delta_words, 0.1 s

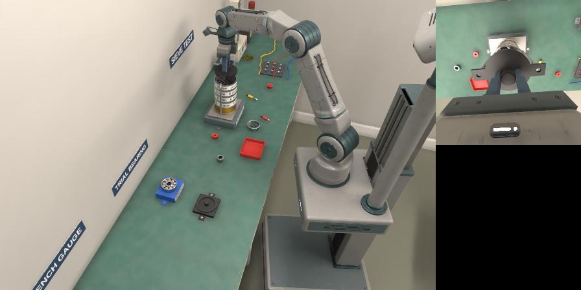R 29 853 1303, 0 100 1, 31 -1 95, 28. Base. Camera 1927, 0 71 70, 100 1 0

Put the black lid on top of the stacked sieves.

R down 4 cw 1 close 10 B500500500
